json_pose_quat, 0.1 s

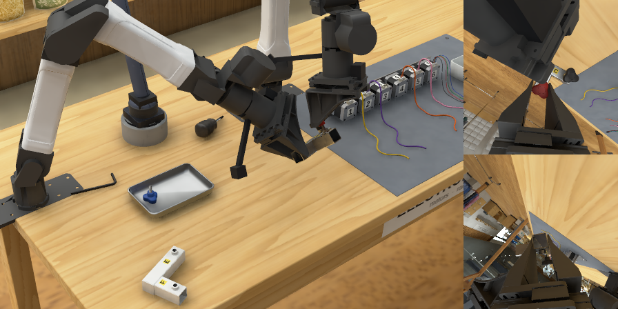R 352 134 96, 41 70 -58, -69 -18 -70, 25. L 344 181 155, 29 -13 -95, -42 87 -24, 28. Camera 1216 -700 986, -63 49 -60, 60 80 2
{"right": {"position": [0.352, 0.134, 0.096], "rotation": [0.456, -0.768, 0.450, 0.001], "gripper": 0.025}, "left": {"position": [0.344, 0.181, 0.155], "rotation": [0.128, -0.232, 0.959, -0.096], "gripper": 0.028}}

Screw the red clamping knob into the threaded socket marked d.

{"right": {"rotation": [0.456, -0.767, 0.450, -0.001], "gripper": 0.015}, "left": {"position": [0.344, 0.182, 0.155], "rotation": [0.120, -0.105, 0.987, -0.002], "gripper": 0.026}}
